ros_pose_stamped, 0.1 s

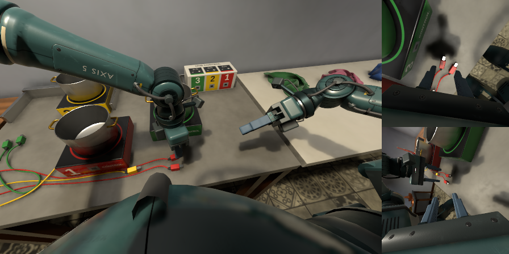R 325 -212 143, 4 86 -51, 47 -46 -75, 34. L 349 -16 78, -1 1 -100, -97 -23 1, 45. Base. Head -11 49. Camera 106 -15 444, 65 -13 -75, -20 -98 0
right_pose: {position: {x: 0.3252, y: -0.2121, z: 0.1428}, orientation: {x: -0.845, y: -0.199, z: -0.136, w: 0.478}}
right_gripper: {position: 0.0338}
left_pose: {position: {x: 0.3495, y: -0.0158, z: 0.0777}, orientation: {x: 0.784, y: -0.621, z: -0.006, w: 0.002}}
left_gripper: {position: 0.0448}
base: {forward: 0.0000, left: 0.0000, turn_left: 0.000}
head: {pan: -0.199, tilt: 0.851}

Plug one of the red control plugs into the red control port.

left_pose: {position: {x: 0.3514, y: -0.0213, z: 0.0697}, orientation: {x: 0.781, y: -0.624, z: -0.006, w: 0.002}}
left_gripper: {position: 0.0258}
head: {pan: -0.197, tilt: 0.850}
